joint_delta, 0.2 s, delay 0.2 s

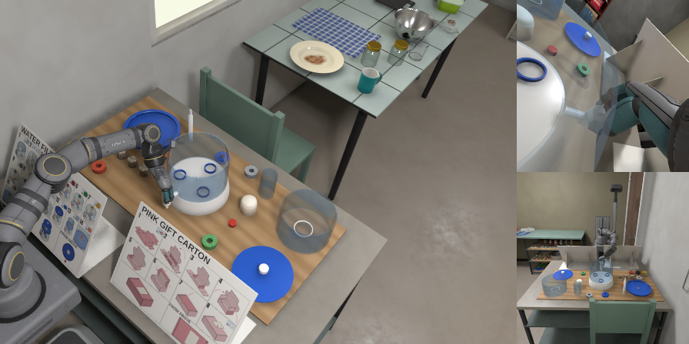R joints -33 83 -65 46 32 89 109, 571 -6 117, 0 0 -100, -42 -91 0, 26, tips 12 19 105, 20 58 105, 5 57 105. Torso joints 579. Base. Camera -45 -706 1317, 57 34 -75, 62 -78 11

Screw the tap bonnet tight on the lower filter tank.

R361422511766462216233512t500495500i500507500m500508500
